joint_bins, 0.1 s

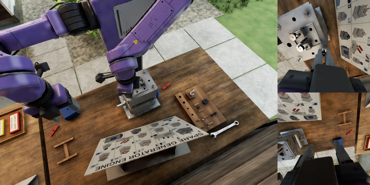R joints 133 87 68 119 -27 -136 85, 390 -383 1125, 0 0 -100, -1 -100 0, 60. L joints 130 -17 62 83 -20 -74 156, 371 -161 1032, 0 0 -100, 85 -53 0, 12. Torso joints 796. Base. Camera 627 -217 1539, -43 16 -89, 43 90 -4

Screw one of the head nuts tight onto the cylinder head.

128 128 128 128 128 128 128 164 127 127 127 128 128 129 128 22 128 128 128 128
